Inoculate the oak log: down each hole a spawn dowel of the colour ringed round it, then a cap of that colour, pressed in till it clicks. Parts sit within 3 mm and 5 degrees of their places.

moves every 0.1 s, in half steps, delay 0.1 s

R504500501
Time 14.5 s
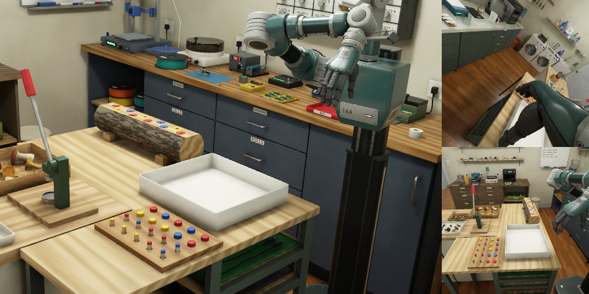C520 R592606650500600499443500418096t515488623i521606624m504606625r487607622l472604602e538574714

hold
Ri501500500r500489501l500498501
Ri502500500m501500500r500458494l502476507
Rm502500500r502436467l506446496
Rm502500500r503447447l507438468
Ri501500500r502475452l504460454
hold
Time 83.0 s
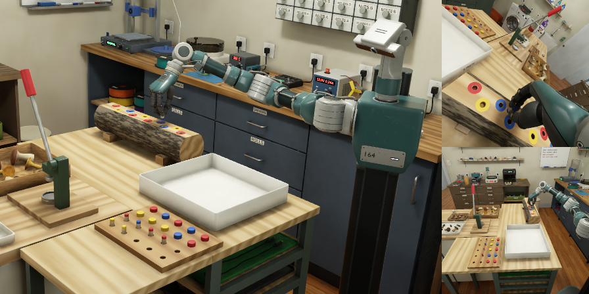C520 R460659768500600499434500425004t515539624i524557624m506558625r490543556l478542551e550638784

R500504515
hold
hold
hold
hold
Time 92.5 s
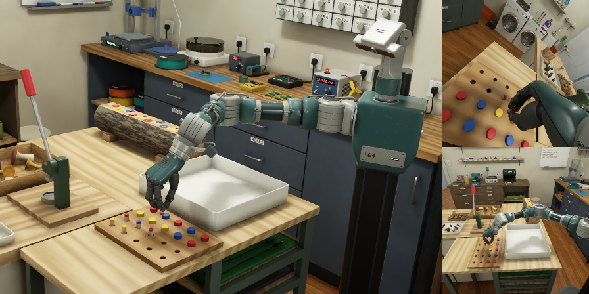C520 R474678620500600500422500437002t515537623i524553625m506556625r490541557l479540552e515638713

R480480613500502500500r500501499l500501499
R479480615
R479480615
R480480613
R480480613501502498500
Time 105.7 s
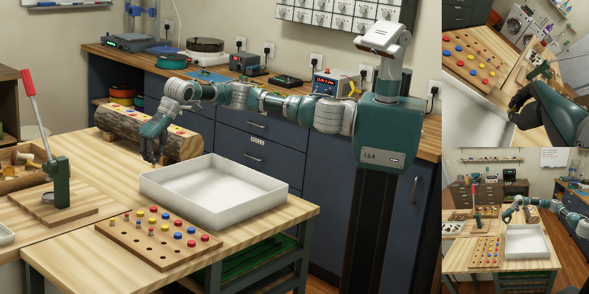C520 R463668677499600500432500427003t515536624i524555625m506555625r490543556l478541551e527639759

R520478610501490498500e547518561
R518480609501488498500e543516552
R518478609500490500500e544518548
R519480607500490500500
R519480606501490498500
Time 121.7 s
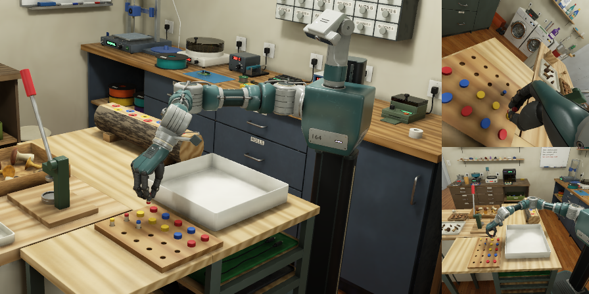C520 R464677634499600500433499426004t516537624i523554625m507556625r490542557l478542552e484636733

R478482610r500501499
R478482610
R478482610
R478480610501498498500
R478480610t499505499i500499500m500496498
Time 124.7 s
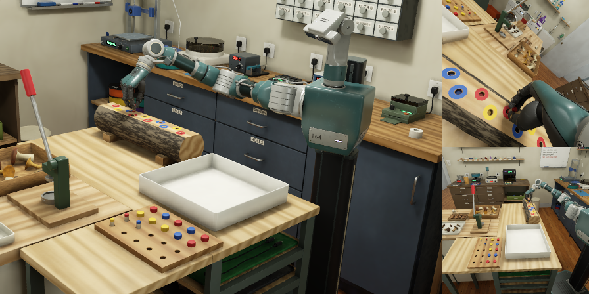C520 R431661789500600500435500424004t516536624i523554625m506556625r490542558l479541553e518645824

hold
Rt499505499l500500499
R501500498500498500500
R499500496
hold
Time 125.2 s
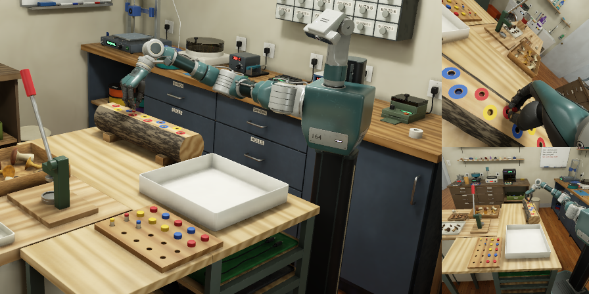C520 R431661789500600500435500424004t515536624i523554625m506556625r490542557l478541552e518645824

hold
hold
R499502498
R496508499
R498514499
R501516498
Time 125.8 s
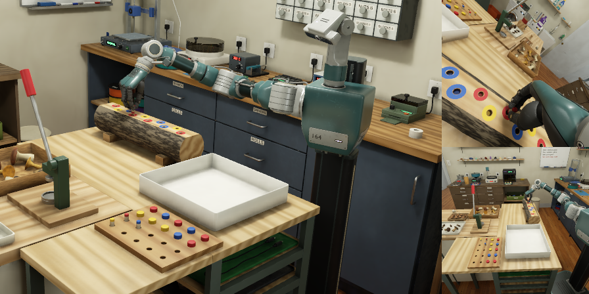C520 R430663789500600500435500424004t515536624i523554625m506556625r490542557l478541552e517645824

R502514499
R502512499
hold
hold
hold
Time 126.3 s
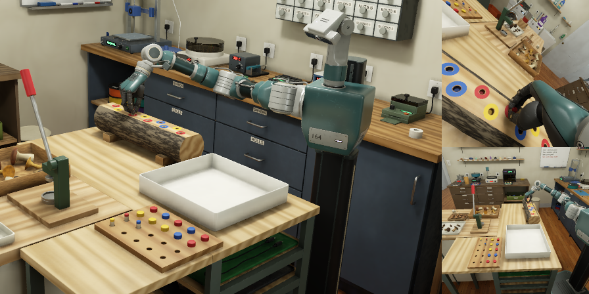C520 R430666789500600500435500424004t515536624i523554625m506556625r490542557l478541552e518646824

R502500499t499503499i500499500m500498499
Rt500501500i500499500m500499500
R501502498t500499500i500501500m500501500
R501500498t500498500i500502500m500502500
R501498498t500497500i500503500m500503500
R503492497t500497500i500504500m500503500
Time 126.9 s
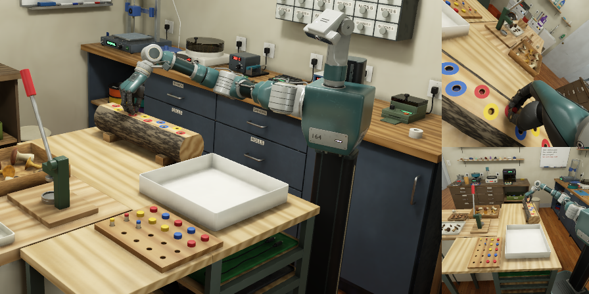C520 R430666789500600500435500424007t515534624i523556625m506558625r490542557l478541552e518646824

R503478497t500492500i500510500m500509500r500499502l500499502
R503468490t500494500r500499504l500499504
R509478463t500495500i500507500l500499503e486502490
R515494427500502500500i500503500l501498503
R519506399r500500502l501499503
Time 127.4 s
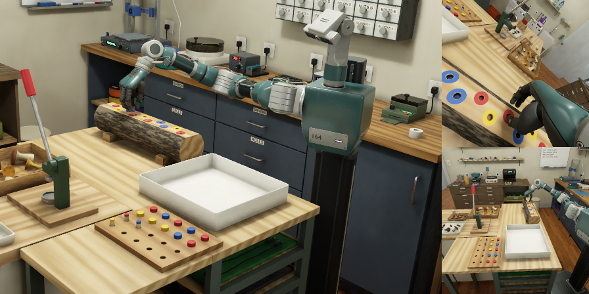C520 R431662784500600500435500424024t515527624i523566625m506567625r490541561l478540555e517645824

R520510389r500500502l501499503
R522514388r500500502
R523514386500502500500r500500502l500500502
R523514386r500500502
R523514386
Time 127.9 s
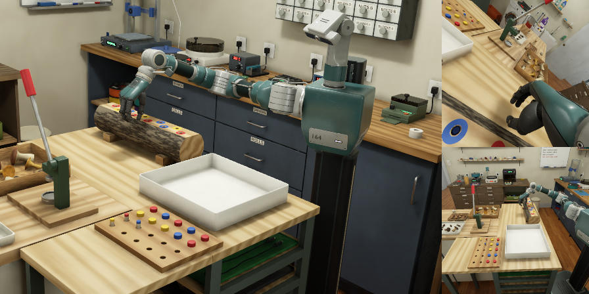C520 R435665756500600501434501425026t515526624i523567625m506567625r490541564l479539559e513644821

R522514388r500499501e464492467
R522514388499502502500r500499501e461494462
R522512388e457490454
R522514388e456488450
R522514388
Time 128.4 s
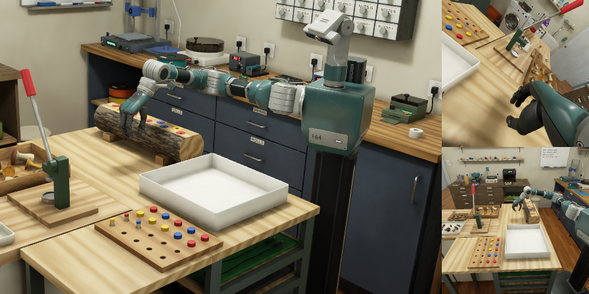C520 R440668727500600500433500426026t515526624i523567625m506567625r490540566l479539559e503641812

R522516388500502500500
R524514388
R523514390
R522514390
R522516390499502502500
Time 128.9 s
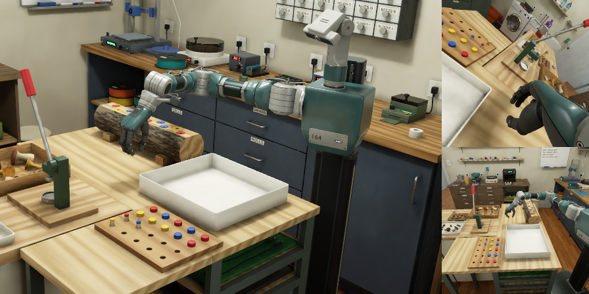C520 R445672698500600501433501426026t515526624i523567625m506567625r490540566l479539559e491637795

R524514388
R523514390
R523514390e479492407
R523514390498502499500e483488399
R523514390
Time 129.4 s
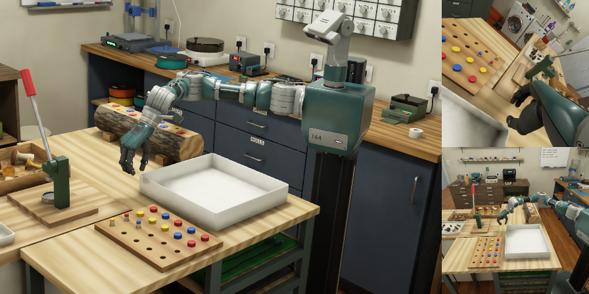C520 R450677670500600501432501427026t515526624i523567625m506567625r490540566l479539559e483636771

R523514390499502502500
R523516390
R523516390
R523516390
R523516392498502501500
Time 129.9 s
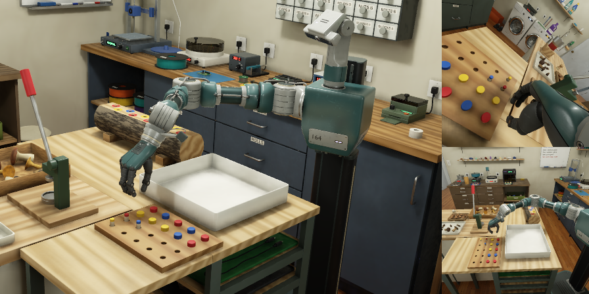C520 R455681641500600501431501428026t515526624i523567625m506567625r490540566l479539559e482635744

R522514396
R520514408499502502500e535506400
R517512428e534504420
R512508451e526500445
R507504477e515502471
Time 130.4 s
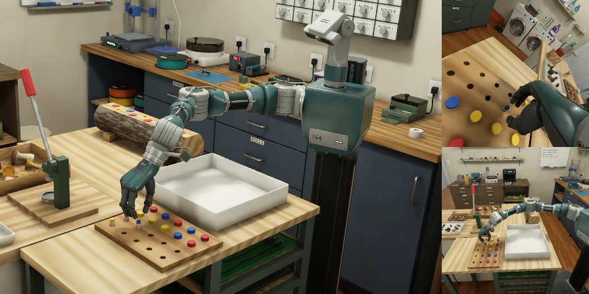C520 R459685617500600501430501428026t515526624i523567625m506567625r490540566l479539559e489636719

Re506502487
hold
hold
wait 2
R503498503
R505498506
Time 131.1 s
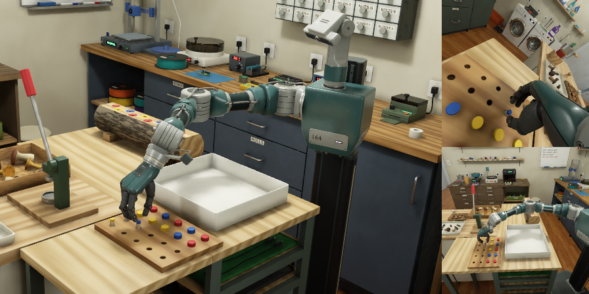C520 R459685615500600500430500428026t515526624i523567625m506567625r490540566l479539559e491636715

hold
hold
hold
R504510501t500502500i500498500m500498500
R504522501t500503499i500499500m500498499
R504530501t500507499i500498500m500496499r500500498l500501498
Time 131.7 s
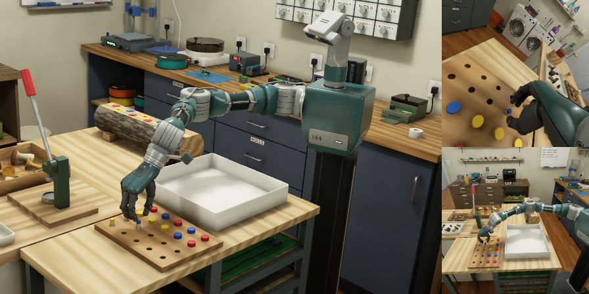C520 R459686616500600500430500428025t515527624i523567625m506567625r490540566l479539559e491636716

R503524503t500503500i500497500m500495500r500500501l500501500
R503514503t500502501i500496501r500500501
Rt500501501i500496500m500496500l500500501
Rt500503500i500495500m500495500
R504498501t500504500i500494500m500495500
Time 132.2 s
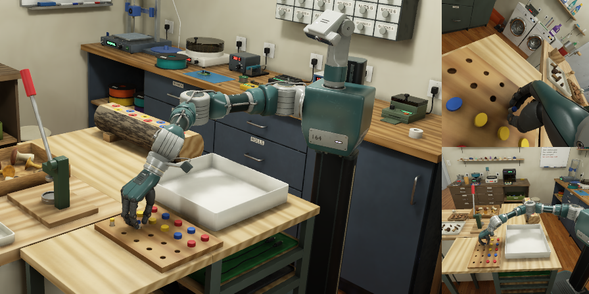C520 R459691616500600500430500428015t515531624i523562626m506561625r490540566l478540559e491639716

Rt500504500
Rt500504500
Rt500502499i500498499
Rt500505498i499496498m500497498r500500498l501500499
Rt501509497i499495498m500495498r500500497l501500497
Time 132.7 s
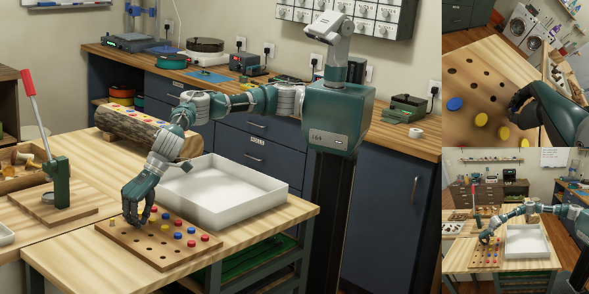C520 R460691616500600500430500428006t515535624i524557626m506557625r490540566l478539559e491639716

hold
R504496501r500500497
R504488501r500500497l501500498
R504474501l501500498
R502458501r500500497l500500498
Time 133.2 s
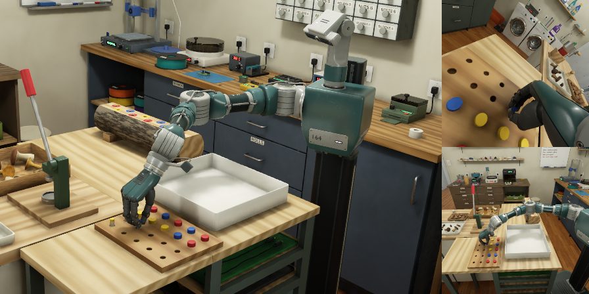C520 R460691616500600500430500428004t515537624i523556625m507556625r490540562l479540556e491639716

R502448509r500500497l500500498
R494456542500502500500
R487466582r500501497l500501498
R480476607e462490602
R480478613e468492610
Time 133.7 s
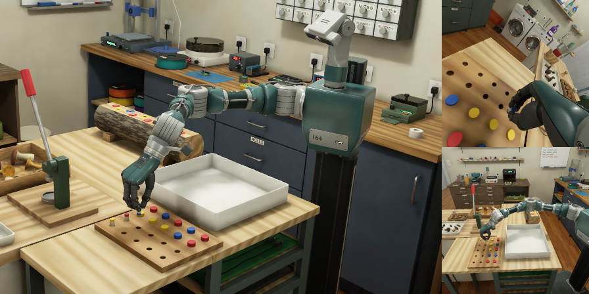C520 R458681624499600500430500429004t516537624i523556625m507556625r491540558l479540553e487635724

R482480611m499495498r499501499l500501499e476492603
R485482610
R483480610
R482480611t500507498m500496498r500502499l500501499
R482480611
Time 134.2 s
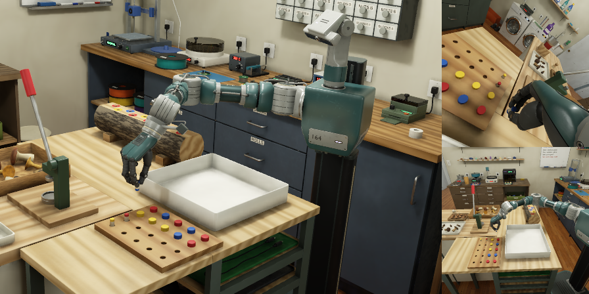C520 R453676652499600500430499429004t516537624i523556625m506555625r490541557l478541552e481634752

R482480611
R480482611501500498500
R480482611
R480482611
R482482611
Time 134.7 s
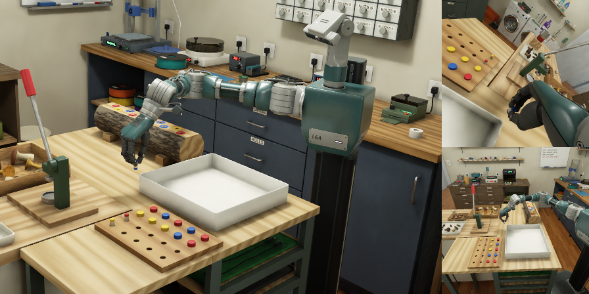C520 R448671681500600500430500429004t516537624i523556625m506555625r490543556l478542551e485636778

R482482611
R482484611
R482484611
R482484611e543516567
R480482611e543520560
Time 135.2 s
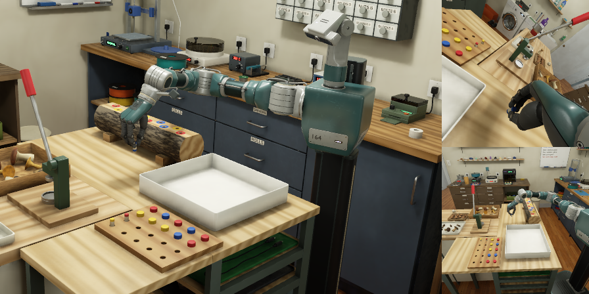C520 R443668710500600500430500429004t516537624i523556625m506555625r490543556l478542551e494638800

R480484611e539520551
R480484611
R482486611
R482484611
R482484611
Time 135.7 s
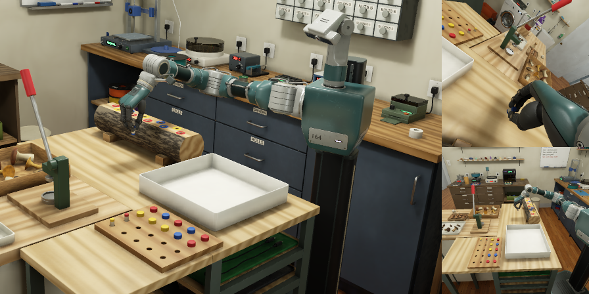C520 R438664738500600500430500429004t516537624i523556625m506555625r490543556l478542551e505643814

R481486609e528514525
R481488609e524514519
R481488609e520510516
R480488611e517506513
R480488611e508504507
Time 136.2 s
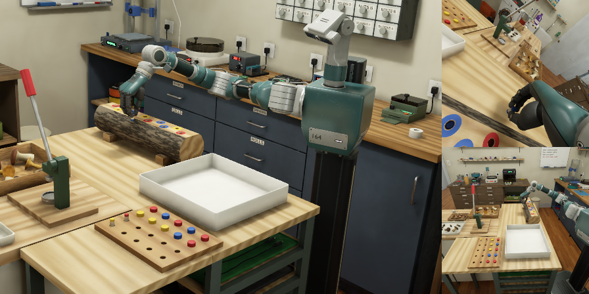C520 R433661767499600500430500429004t516537624i523556625m506555625r490543556l478542551e514646821

R481490609501498498500
R483496601
R486500592
R488504569
R492508548
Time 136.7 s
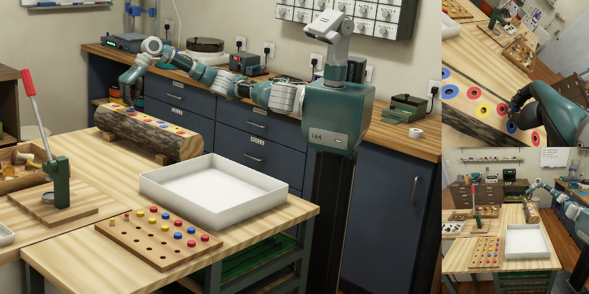C520 R428660794500600500430500428004t516537624i523556625m506555625r490543556l478542551e515646822

R498508522
hold
hold
R501498496
hold
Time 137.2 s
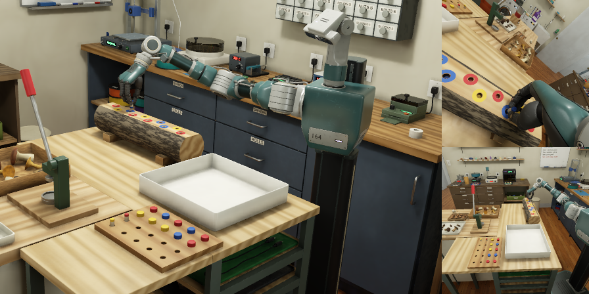C520 R427661801500600500430500428004t516537624i523556625m506555625r490543556l478542551e516645823

R497504495
R495510494
R497514495
R499514498
R502514499
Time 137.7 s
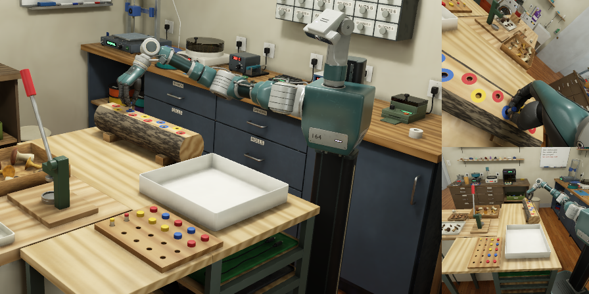C520 R426663800500600500430500428004t516537624i523556625m506555625r490543556l478542551e515646822

R502512499
R502508499
Rt499508497m500497498
hold
hold
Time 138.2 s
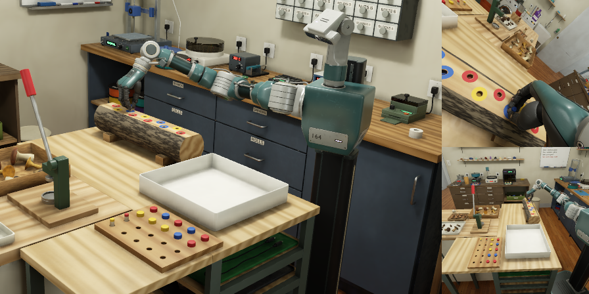C520 R426666801500600500430500428004t515537624i523556625m506555625r490543556l478542551e516647823

hold
hold
R501498496
hold
hold
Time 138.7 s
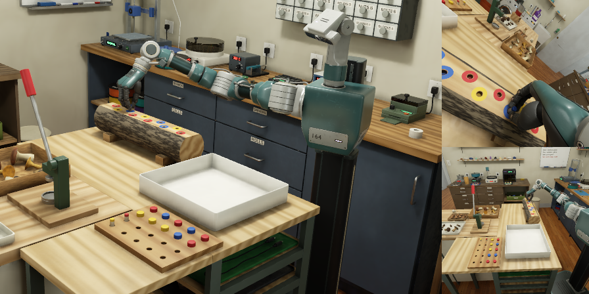C520 R426665800500600500430500428003t515537623i524556625m506556625r490543556l478542551e516647823

R501500496
hold
Rt500505499i499497499
Rt500502500i500499500m500499500
R501500496t500499500i500501500m500501500
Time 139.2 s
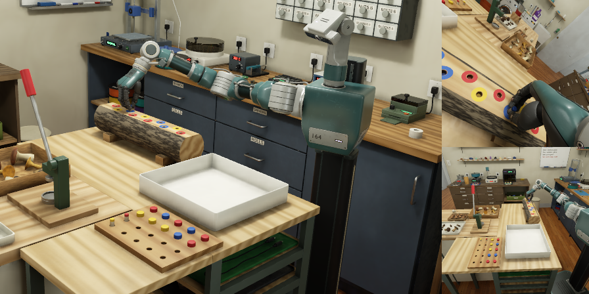C520 R425666800500600500430500428004t514537624i523556625m506555625r490543556l478542551e516647823

Ri500502500m500502500
Rt500498500i500502500m500502500
R502498499t500498500i500503500m500503500
R502492499t500494500i500507500m500507500r500499501l500499501
R502478499t500492500i500509500m500509500r500499502l500500503
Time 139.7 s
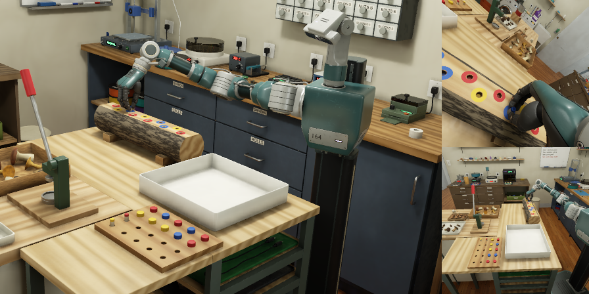C520 R425666800500600500430500428010t514534624i524559625m506559625r490543556l478542551e516647823

R502470492t501494500r500498506l500499504
R505478462r500499504l501498506
R509494426500502500500t501498500r500497504
R510506399r500498503l500499502
R513510389t500499501r500499503l500500502
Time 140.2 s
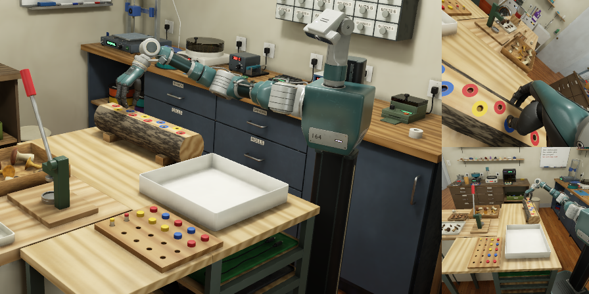C520 R426662791500600500429500429025t515527624i524567625m506567625r490540562l479540557e515645822

R512512387r500500502e485502487
R512512387500502500500r500500502e478504481
R512514387r500500502
R512512385l501499501
R512514387r500501501
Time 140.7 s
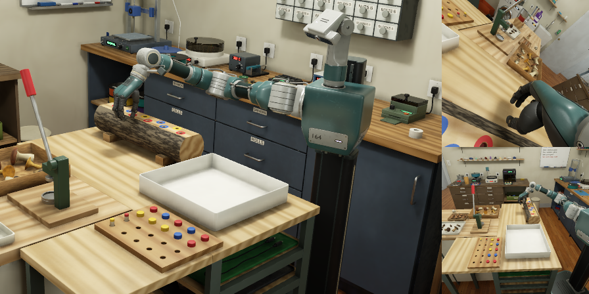C520 R428665762500600500429501430026t515526625i524567625m506567625r490539565l478540559e511646819

R512512387499502502500
R513514389
R513514389
R513514389
R512514387
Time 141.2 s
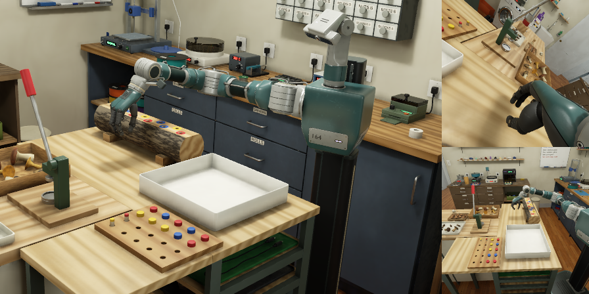C520 R431669733500600500428500430026t515526625i524567625m506567625r490540566l479539560e502641810

R514512387500502500500
R513514389
R513514389
R513514389
R513512389499502502500
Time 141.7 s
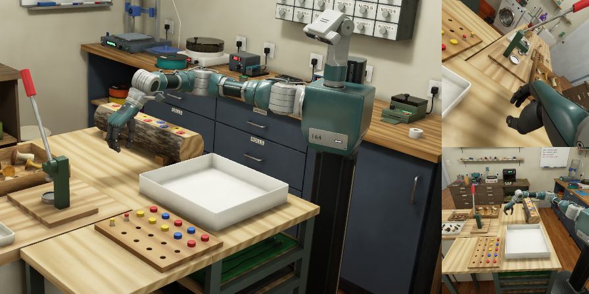C520 R433672704501600501428501431026t515526625i524567625m506567625r490540566l479539560e491637794

R513512389
R513514389
R513514389
R513514391499502502500e484486404
R513512391e489480401
